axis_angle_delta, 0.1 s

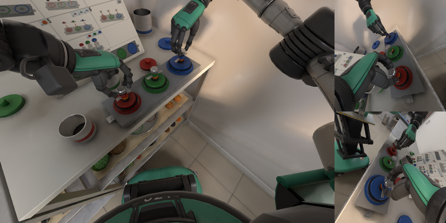R 590 -137 97, -4 6 -100, -56 83 7, 32, tips 14 23 124, 24 71 125, 6 70 125, -10 40 66, -21 39 59. L 418 86 96, 6 -5 -100, -71 70 -8, 32, tips 15 -24 124, 24 -70 125, 7 -70 125, -10 -40 66, -21 -39 60. Base. Camera 182 -11 351, 49 -10 -87, -14 -99 4

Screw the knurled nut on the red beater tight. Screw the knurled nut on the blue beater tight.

right position: 0.0 0.0 0.1; rotation: 0.00 0.04 -1.00 0.5; gripper: 1.9; thumb: 0.1 0.9 0.0; index: 0.0 -0.8 0.0; middle: 0.0 -0.9 0.0; ring: 0.0 0.0 -0.1; little: 0.0 0.0 0.0
left position: 0.0 -0.1 0.1; rotation: -0.49 0.66 -0.57 0.9; gripper: 2.3; thumb: 0.0 -0.4 0.0; index: 0.0 0.8 0.0; middle: 0.0 0.5 0.0; ring: 0.0 0.0 -0.1; little: 0.0 0.0 0.0
base: 0.0 0.0 0.0
